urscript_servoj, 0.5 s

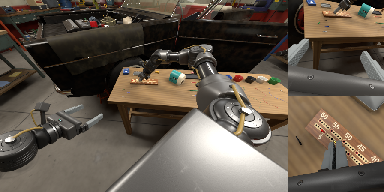R joints 90 58 -104 83 -45 -6 102, 658 -460 41, 51 10 -85, 21 -98 1, 4. L joints 61 28 -50 137 -63 -31 -73, 443 -17 209, 37 -83 -41, -91 -42 4, 110. Torso joints 587. Camera 112 -51 562, 53 -43 -73, -64 -77 0
servoj([1.5650, 1.0041, -1.8198, 1.4441, -0.7867, -0.1054, 1.7810]) # right
rq_move(247) # right
servoj([1.0571, 0.4875, -0.8810, 2.3914, -1.1014, -0.5450, -1.2793]) # left
rq_move(0) # left
set_torso([0.587])

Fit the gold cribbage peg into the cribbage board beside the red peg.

servoj([1.5456, 0.9986, -1.8204, 1.4309, -0.7677, -0.1059, 1.7730]) # right
rq_move(255) # right
servoj([1.0563, 0.4868, -0.8809, 2.3886, -1.1008, -0.5442, -1.2818]) # left
